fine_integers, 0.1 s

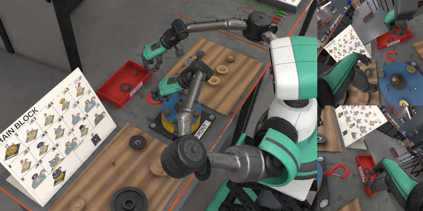R 624 -3 1026, 7 1 -100, 72 69 6, 3, tips 15 32 124, 16 56 126, 7 45 63, -10 43 56, -22 42 51. L 454 126 1072, 1 0 -100, -95 -32 0, 73, tips 14 -3 124, 24 -90 126, 7 -90 125, -10 -41 66, -22 -39 59. Base. Camera 23 837 2048, 35 -53 -77, -83 -56 0
62383,-291,102554,12201,28336,573,316,1514,3208,12428,1606,5564,12559,650,4485,6343,-998,4309,5576,-2193,4194,5100,45405,12585,107236,-25501,18324,-84,7253,1447,-272,12427,2377,-9005,12566,652,-9044,12542,-1000,-4065,6631,-2165,-3943,5911,0,0,0

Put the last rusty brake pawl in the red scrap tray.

67134,-846,101412,16873,25906,861,0,1615,4271,12155,1883,4317,12072,648,4479,6322,-1009,4334,5551,-2156,4198,5114,44634,10727,107298,-25503,18326,-81,7292,1454,-246,12428,2373,-9024,12565,647,-9090,12544,-1001,-4069,6647,-2136,-3937,5849,-7,-2,-2
